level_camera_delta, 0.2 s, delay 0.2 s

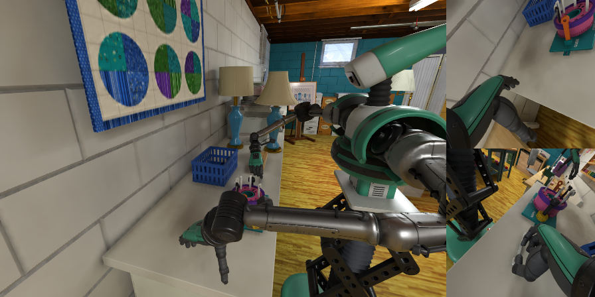R 208 521 994, 21 98 -4, -20 0 -98, 11, tips 17 28 106, 17 66 107, 7 44 74, -10 41 66, -22 39 60. L -36 412 370, 0 100 -1, 56 -1 -83, 96, tips 15 17 120, 21 -111 122, 4 -112 123, -12 -112 118, -28 -109 99. Base. Camera 548, 0 34 94, 100 1 0

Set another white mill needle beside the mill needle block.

R504498509496566491500t500500500i501500501m500500500r500500500l500500500 L500499500t500500500m501500500r500500500l500500500 B500500500
